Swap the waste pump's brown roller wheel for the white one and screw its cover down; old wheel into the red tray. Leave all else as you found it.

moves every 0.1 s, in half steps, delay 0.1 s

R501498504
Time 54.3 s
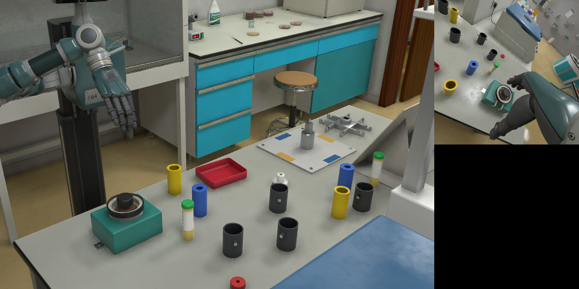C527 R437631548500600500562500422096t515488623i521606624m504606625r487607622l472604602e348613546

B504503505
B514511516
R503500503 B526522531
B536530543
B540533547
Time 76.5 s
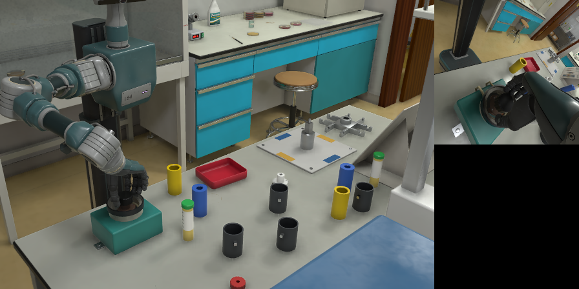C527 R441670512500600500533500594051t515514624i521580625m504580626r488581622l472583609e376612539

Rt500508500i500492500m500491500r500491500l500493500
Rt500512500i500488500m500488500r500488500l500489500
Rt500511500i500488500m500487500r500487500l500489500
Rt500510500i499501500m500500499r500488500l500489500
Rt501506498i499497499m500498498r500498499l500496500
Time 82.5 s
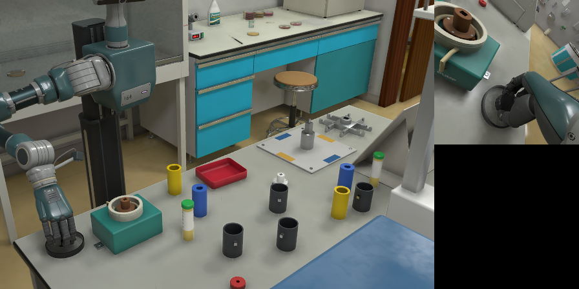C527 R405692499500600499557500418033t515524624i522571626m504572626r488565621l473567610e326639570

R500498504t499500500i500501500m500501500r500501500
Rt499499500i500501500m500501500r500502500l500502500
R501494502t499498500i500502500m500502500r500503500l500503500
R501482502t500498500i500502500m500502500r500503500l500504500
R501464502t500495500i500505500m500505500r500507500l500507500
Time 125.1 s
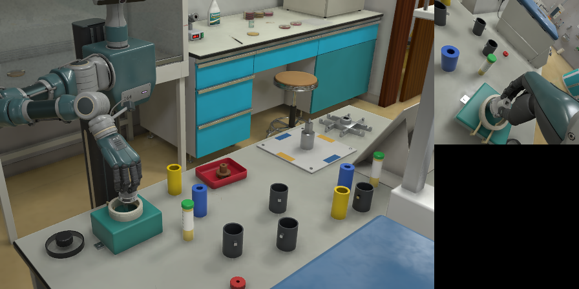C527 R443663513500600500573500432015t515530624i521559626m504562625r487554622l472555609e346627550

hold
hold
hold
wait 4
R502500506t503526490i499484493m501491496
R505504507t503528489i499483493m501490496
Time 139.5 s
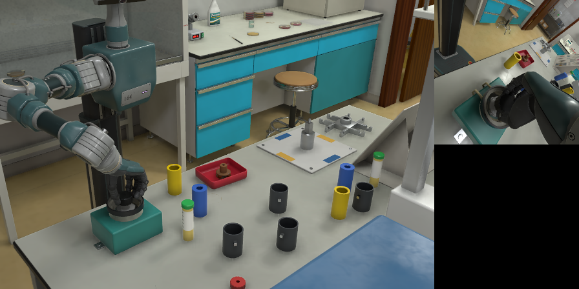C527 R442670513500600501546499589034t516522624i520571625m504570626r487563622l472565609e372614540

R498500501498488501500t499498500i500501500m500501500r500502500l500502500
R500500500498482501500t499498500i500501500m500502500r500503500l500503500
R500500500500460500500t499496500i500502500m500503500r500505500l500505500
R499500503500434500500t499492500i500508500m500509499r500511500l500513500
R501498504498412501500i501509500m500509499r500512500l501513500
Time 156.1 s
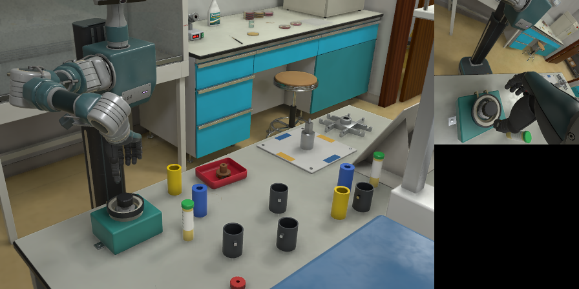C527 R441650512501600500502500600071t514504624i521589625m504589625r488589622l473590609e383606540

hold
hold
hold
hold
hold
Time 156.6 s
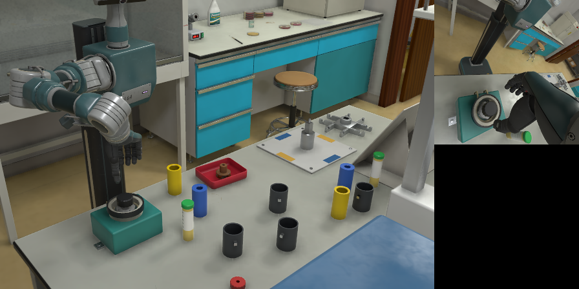C527 R441650512501600500502500600071t514504624i521589625m504589625r488589622l473590609e383606540

hold
hold
hold
hold
hold
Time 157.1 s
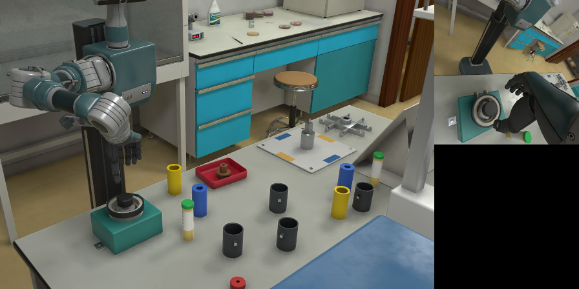C527 R441650512501600500502500600071t514504624i521589625m504589625r488589622l473590609e383606540

done
